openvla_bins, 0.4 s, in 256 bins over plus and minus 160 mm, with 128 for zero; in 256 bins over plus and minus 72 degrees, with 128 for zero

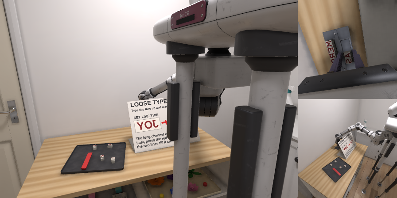R 20 188 1332, 23 92 31, 32 23 -92, 32. Base. Camera 1358, -3 -97 -25

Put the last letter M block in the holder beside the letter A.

128 124 127 128 128 128 69 128 128 128
